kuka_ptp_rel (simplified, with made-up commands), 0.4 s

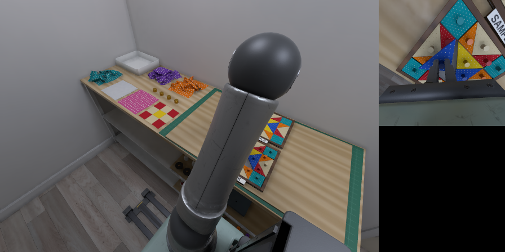R joints 93 20 10 122 -5 39 -38, 82 -414 888, 0 0 -100, -66 -75 0, 12. Torso joints 474. Base. Camera -18 87 1486, 43 -54 -72, -79 -62 0

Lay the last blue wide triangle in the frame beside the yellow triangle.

PTP_REL {A1 2.35, A2 1.67, A3 -0.13, A4 1.31, A5 -1.14, A6 -3.31, A7 -7.55}
GRIP(0.0)
